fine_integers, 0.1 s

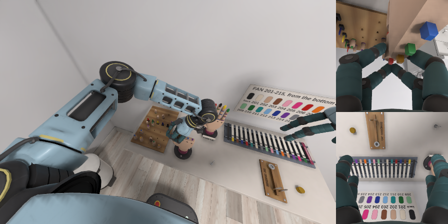R 419 -329 316, 0 0 -100, 0 100 0, 112, tips 19 -66 131, 19 66 131, -19 66 131, -19 -66 131. L 395 102 135, -16 54 -82, -96 -27 1, 11, tips 18 14 129, 19 -14 131, -19 -4 130, -19 4 130. Base. Camera 128 25 617, 63 22 -75, 33 -94 0
41938,-32903,31636,2,-31398,23,11170,1857,-6587,13115,1857,6571,13121,-1857,6571,13121,-1857,-6572,13121,39485,10151,13473,-21502,16379,6733,1123,1803,1367,12942,1857,-1376,13079,-1857,-443,13001,-1857,429,12954,0,0,0

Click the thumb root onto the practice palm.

41931,-32998,31579,2,-31395,5,11170,1857,-6583,13117,1857,6567,13123,-1857,6567,13123,-1857,-6567,13123,39497,10001,12948,-21275,16279,6984,0,1823,-2014,10648,1857,3518,8381,-1857,3940,8305,-1857,-3859,8265,-7,-2,-1
